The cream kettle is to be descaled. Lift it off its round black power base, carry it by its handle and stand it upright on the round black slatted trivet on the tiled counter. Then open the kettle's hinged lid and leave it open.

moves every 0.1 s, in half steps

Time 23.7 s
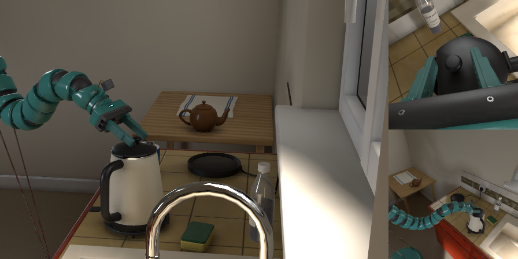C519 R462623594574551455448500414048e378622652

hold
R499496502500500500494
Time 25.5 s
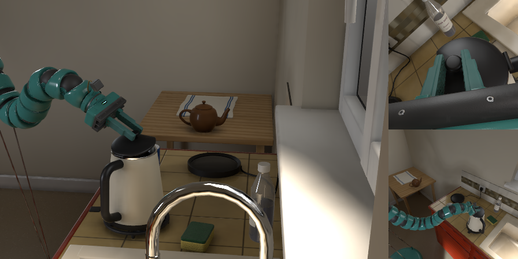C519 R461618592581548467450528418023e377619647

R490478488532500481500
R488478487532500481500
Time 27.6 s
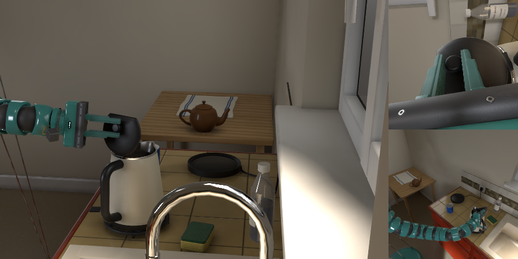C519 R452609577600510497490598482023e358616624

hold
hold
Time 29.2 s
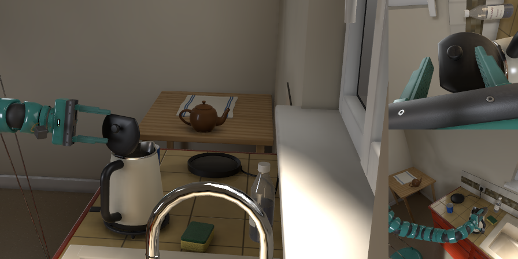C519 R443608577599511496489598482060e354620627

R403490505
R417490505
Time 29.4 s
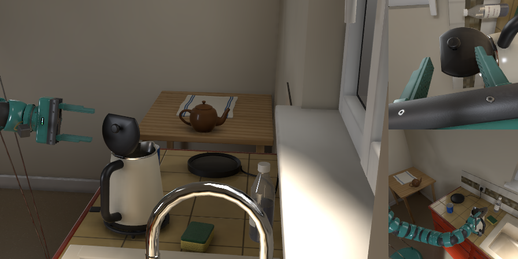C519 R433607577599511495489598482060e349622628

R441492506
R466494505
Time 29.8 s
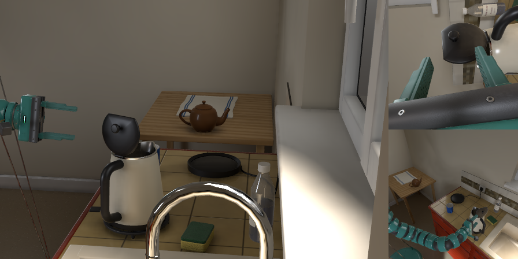C519 R424607577599510496489598482060e344623628

hold
hold
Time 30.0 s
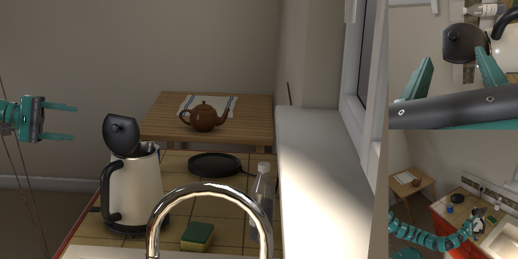C519 R424607577599510496489598482060e344623628

hold
hold
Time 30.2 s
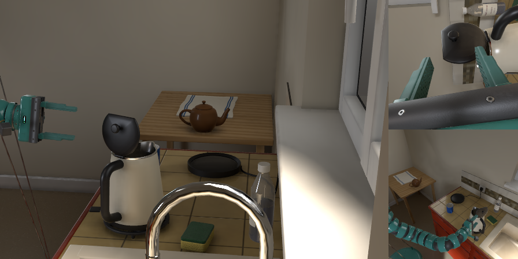C519 R424607577599510496489598482060e344623628

hold
hold
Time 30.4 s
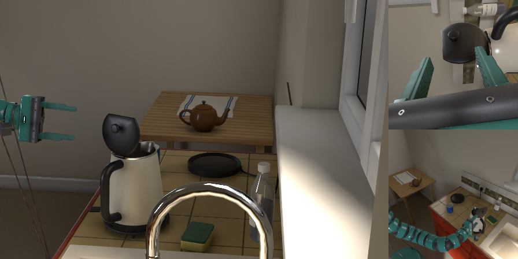C519 R424607577599510496489598482060e344623628

hold
hold
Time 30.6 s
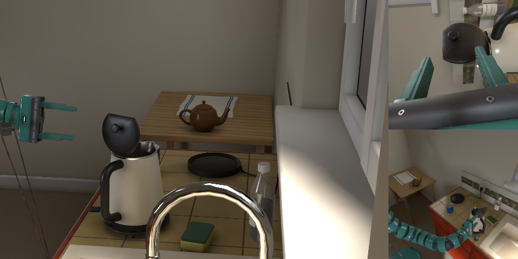C519 R424607577599510496489598482060e344623628

done
